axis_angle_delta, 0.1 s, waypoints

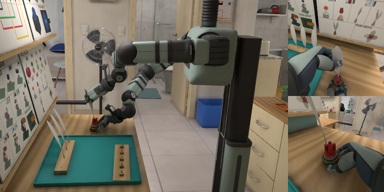R 533 -110 812, 68 19 -70, 27 -96 -1, 28, tips 13 12 105, 13 66 105, 6 37 53, -8 36 46. L 565 -84 967, 38 -64 -67, -69 -68 25, 0, tips 13 -36 104, 20 -45 105, 5 -44 104, -8 -37 46. Base. Camera 325 1257 1364, -1 -96 -27, -100 0 4

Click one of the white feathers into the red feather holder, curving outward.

right position: -0.1 0.0 -0.3; rotation: -0.59 0.64 0.49 0.3; gripper: 1.3; thumb: -0.2 1.1 -0.1; index: 0.1 -1.1 -0.1; middle: 0.0 0.0 0.0; ring: 0.0 0.0 0.0
left position: 0.1 0.0 0.4; rotation: 0.80 0.58 0.16 0.2; thumb: -0.1 -1.5 -0.7; index: -0.2 0.7 -0.3; middle: 0.0 0.8 -0.4; ring: 0.0 0.0 0.0
base: 0.0 0.0 0.0
